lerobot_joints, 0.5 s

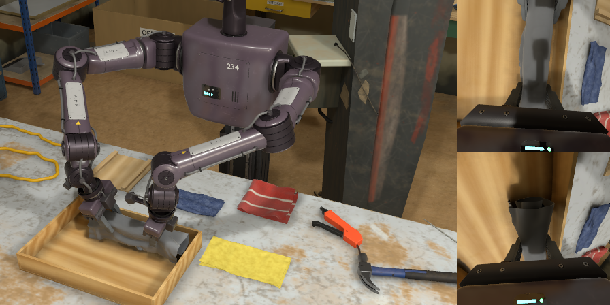R joints 95 37 -118 82 -66 30 47, 482 -188 74, -28 26 -92, -96 0 29, 44. L joints 87 6 -107 65 -67 26 -116, 483 -45 73, -28 -26 -93, -96 1 29, 44. Torso joints 746. Base. Camera 1565 563 1114, -80 -30 -53, -37 93 3
{"right_j1.pos": 95.1, "right_j2.pos": 37.3, "right_j3.pos": -118.5, "right_j4.pos": 81.7, "right_j5.pos": -65.8, "right_j6.pos": 29.8, "right_j7.pos": 47.4, "right_grip.pos": 40, "left_j1.pos": 87.2, "left_j2.pos": 6.0, "left_j3.pos": -107.3, "left_j4.pos": 65.5, "left_j5.pos": -67.1, "left_j6.pos": 26.1, "left_j7.pos": -116.2, "left_grip.pos": 40, "t1.pos": 745.8, "forward.pos": 0.0, "left.pos": 0.0, "turn_left.pos": 0.0}

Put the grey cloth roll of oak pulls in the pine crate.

{"right_j1.pos": 92.7, "right_j2.pos": 29.5, "right_j3.pos": -120.1, "right_j4.pos": 68.3, "right_j5.pos": -65.0, "right_j6.pos": 33.2, "right_j7.pos": 42.4, "right_grip.pos": 38, "left_j1.pos": 86.4, "left_j2.pos": -1.1, "left_j3.pos": -112.5, "left_j4.pos": 50.2, "left_j5.pos": -65.6, "left_j6.pos": 31.5, "left_j7.pos": -122.6, "left_grip.pos": 38, "t1.pos": 745.9, "forward.pos": 0.1, "left.pos": 0.0, "turn_left.pos": 0.0}
